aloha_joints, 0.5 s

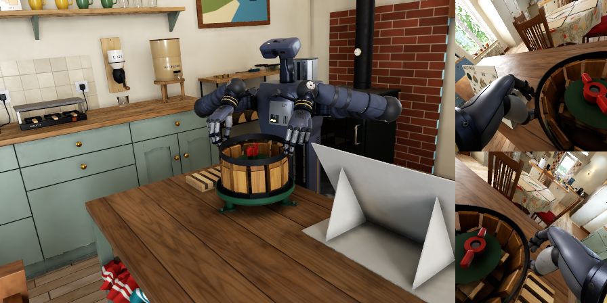R joints 92 3 -69 77 -135 91 -109, 633 80 206, 15 12 -98, 99 -7 14, 19, tips 8 34 122, 22 71 126, 7 65 125, -10 41 63, -21 40 57. L joints 99 65 -79 109 62 -82 74, 582 320 196, 20 -14 -97, -88 -45 -12, 24, tips 13 -28 124, 24 -67 126, 7 -67 125, -10 -40 66, -22 -39 59. Torso joints 527. Base. Camera 1549 895 560, -72 -63 -30, -64 77 -7
[1.733, 1.126, -1.377, 1.911, 1.082, -1.436, 1.293, 0.25, 0.013, -0.028, 0.124, 0.024, -0.067, 0.126, 0.007, -0.067, 0.125, -0.010, -0.040, 0.066, -0.022, -0.039, 0.059, 1.613, 0.056, -1.199, 1.348, -2.351, 1.589, -1.897, 0.20, 0.008, 0.034, 0.122, 0.022, 0.071, 0.126, 0.007, 0.065, 0.125, -0.010, 0.041, 0.063, -0.021, 0.040, 0.057, 0.527, 0.000, 0.000, 0.000]

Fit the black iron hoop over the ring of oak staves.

[1.714, 1.146, -1.392, 1.998, 1.008, -1.390, 1.378, 0.24, 0.030, -0.027, 0.124, 0.025, -0.064, 0.126, 0.007, -0.067, 0.125, -0.010, -0.040, 0.066, -0.021, -0.040, 0.059, 1.621, 0.094, -1.264, 1.453, -2.367, 1.547, -1.817, 0.20, 0.015, 0.030, 0.123, 0.024, 0.065, 0.125, 0.007, 0.065, 0.125, -0.010, 0.041, 0.063, -0.021, 0.040, 0.057, 0.530, 0.000, 0.000, 0.000]
